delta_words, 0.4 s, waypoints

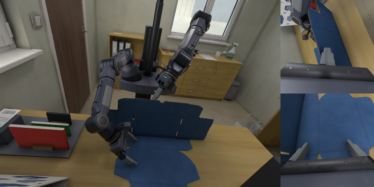R 39 542 375, 71 71 1, 2 0 -100, 110. L 105 339 504, -47 78 -42, 39 61 69, 0. Base. Camera 560, 7 53 85, 99 -12 0

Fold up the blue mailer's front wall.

R right 1 up 7 tipaway 0 open 1 L left 3 down 16 away 109 tipaway 0 B500500500
